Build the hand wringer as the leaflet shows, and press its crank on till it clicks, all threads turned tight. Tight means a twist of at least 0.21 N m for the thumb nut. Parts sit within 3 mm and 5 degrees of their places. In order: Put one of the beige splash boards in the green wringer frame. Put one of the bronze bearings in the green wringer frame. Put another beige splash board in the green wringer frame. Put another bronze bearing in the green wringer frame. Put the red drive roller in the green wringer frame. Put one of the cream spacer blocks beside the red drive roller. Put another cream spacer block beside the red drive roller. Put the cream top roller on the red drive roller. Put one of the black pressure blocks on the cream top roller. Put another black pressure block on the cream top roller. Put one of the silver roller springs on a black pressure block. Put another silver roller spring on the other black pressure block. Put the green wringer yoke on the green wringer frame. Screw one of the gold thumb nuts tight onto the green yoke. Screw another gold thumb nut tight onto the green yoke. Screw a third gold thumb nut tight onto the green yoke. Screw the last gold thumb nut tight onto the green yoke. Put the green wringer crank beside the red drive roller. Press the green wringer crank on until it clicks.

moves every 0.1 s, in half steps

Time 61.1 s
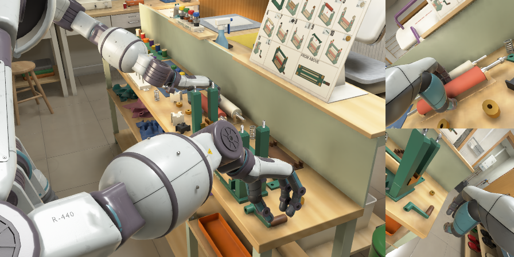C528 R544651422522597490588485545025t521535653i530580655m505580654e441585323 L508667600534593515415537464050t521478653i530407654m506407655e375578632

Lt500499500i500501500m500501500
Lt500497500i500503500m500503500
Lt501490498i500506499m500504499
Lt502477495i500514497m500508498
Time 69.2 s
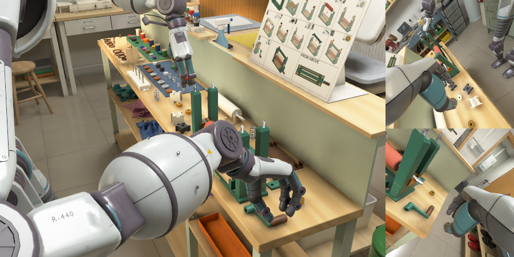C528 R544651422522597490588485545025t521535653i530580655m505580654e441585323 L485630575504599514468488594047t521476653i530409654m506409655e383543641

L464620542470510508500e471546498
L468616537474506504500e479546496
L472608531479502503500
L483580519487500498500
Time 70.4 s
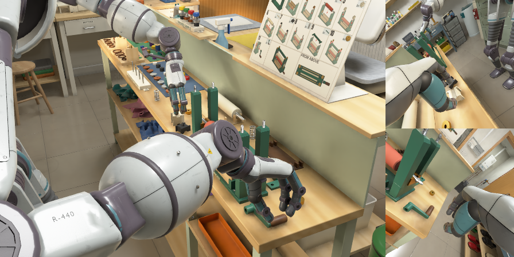C528 R544651422522597490588485545025t521535653i530580655m505580654e442585323 L478659582502600495471505596047t521476653i530409654m506409655e378556639

L500524500t500499500i500501500m500502500
L500528500m500501500
L500528500t501493499i500505499m500503499
L500524500t500498500i500502500m500503500e510506497
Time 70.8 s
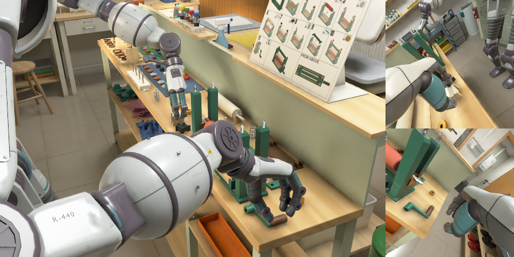C528 R544651422522597490588485545025t521535653i530580655m505580654e442585323 L478664582502600495471505596041t522472653i530412654m506411654e380559639

L499522498t500496500i500504500m500505500
L502512499t500498501
Lt500497500i500503500m500504500
Lt500497500i500503500m500502500
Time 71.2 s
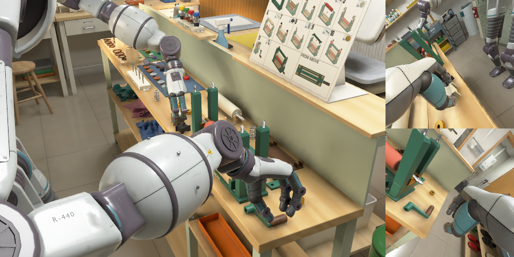C528 R544651422522597490588485545025t521535653i530580655m505580654e441585323 L478667582502600495471505596034t522470653i530415654m506416654e381560638

Lt500494499i500503500m500502500
Lt499500500i500499500
Lt500501500i500499500m500504500
Lt500494499i500504499m500503499
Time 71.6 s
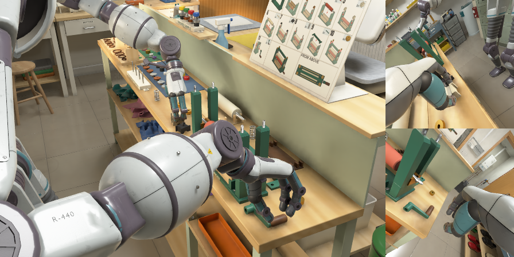C528 R544651422522597490588485545025t521535653i530580655m505580654e441585323 L478667582502600495471505596033t522469653i530415654m506418655e381559638

Lt501484496i500510498m500504498
Lt502476493i500514496m500506497
Lt502478494
Li499513497m501508498
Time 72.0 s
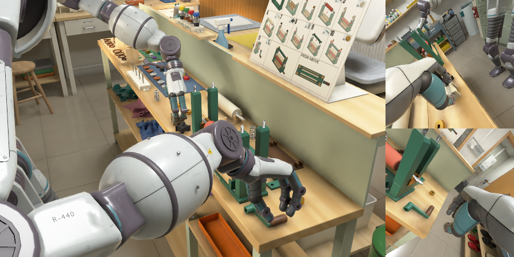C528 R544651422522597490588485545025t521535653i530580655m505580654e441585323 L478667582502600495471505596028t522466652i530417654m505418654e381559638

hold
hold
hold
L502472499
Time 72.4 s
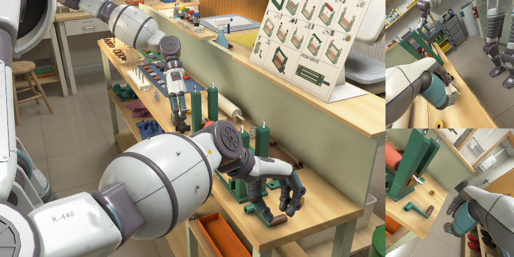C528 R544651422522597490588485545025t521535653i530580655m505580654e441585323 L478666582502600495471505596028t522466653i529417654m506418654e381559638

L504442495
L515412482500498500500
L524400465500496500500e507462508
L534392455500496500500e516460507
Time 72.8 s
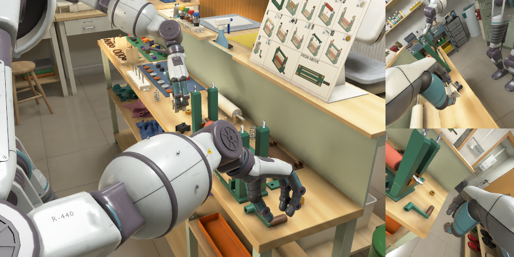C528 R544651422522597490588485545025t521535653i530580655m505580654e441585323 L482648577502600496470505595028t522466653i529417654m506418654e380554640

L538390450498496501500e524462505
L541390443498496501500e531468501
L541394439498496501500e538470498
L545404430500496500500e549472497
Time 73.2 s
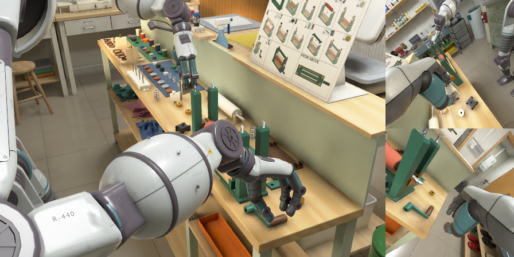C528 R544651422522597490588485545025t521535653i530580655m505580654e441585323 L490626565502600495467505594028t522466653i529417654m506418654e385546640

L546414420498496501500e560476492
L550422411497496499500e572478488
L551432405497496499500e579480484
L543452403e583486479
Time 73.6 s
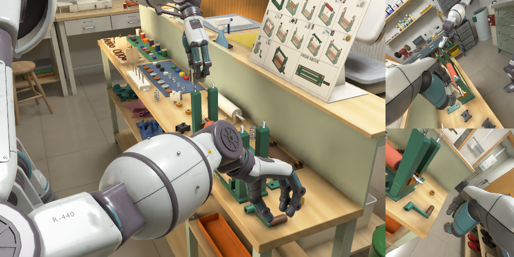C528 R544651422522597490588485545025t521535653i530580655m505580654e442585323 L500612547502600495464506593028t522466653i529417654m506418654e400542638

L535466410e575490477
L520494439
L508522470
L499526494
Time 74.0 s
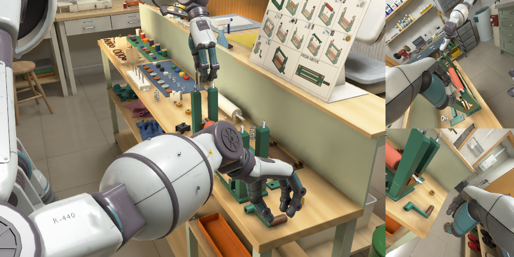C528 R544651422522597490588485545025t521535653i530580655m505580654e442585323 L504612536502600495464506593028t522466653i529417654m506418654e411541635

hold
hold
hold
L502510499
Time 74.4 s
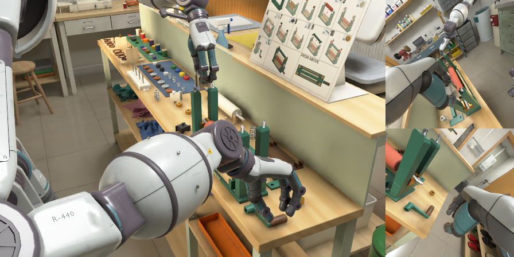C528 R544651422522597490588485545025t521535653i530580655m505580654e442585323 L504612536502600494464506593028t522466653i529417654m506418654e411542635

L502520499
L500528500
L501530502
L501536502
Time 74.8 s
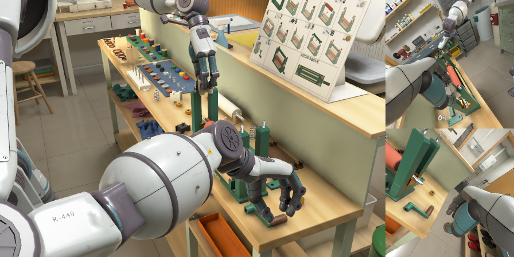C528 R544651422522597490588485545025t521535653i530580655m505580654e442585323 L504618536502600494464506593028t522466653i529417654m506418654e411545634

L500546500e504514495
L499564498
L500578500
L498584501
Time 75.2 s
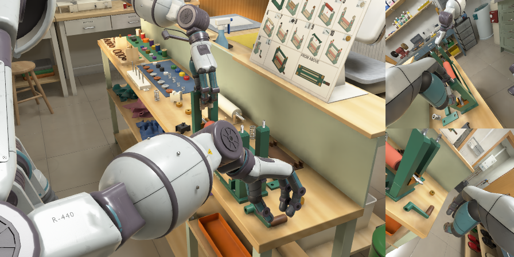C528 R544651422522597490588485545025t521535653i530580655m505580654e441585323 L504632536502600494464506593028t522466653i529417654m506418654e412550633

L500572500e507530491
L500552500502498499500
L500532500
L500516500
